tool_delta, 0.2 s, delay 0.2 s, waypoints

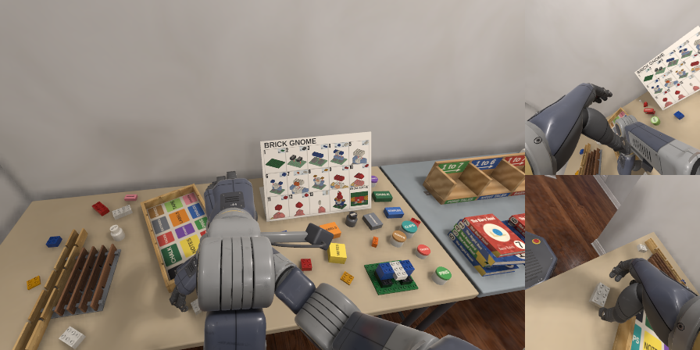R -177 705 312, 0 100 0, -82 0 -57, 65, tips 15 7 124, 24 86 125, 6 86 125, -10 41 66, -21 39 60. L -40 368 317, -6 90 43, 14 43 -89, 96, tips 15 12 123, 21 -106 124, 4 -106 125, -13 -107 122, -28 -104 102. Base. Camera 760, 0 65 76, 100 0 0

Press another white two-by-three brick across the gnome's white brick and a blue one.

R503499513500500500499t500501500i500500500m501500500r500500500l500500500 L501500500 B500500500
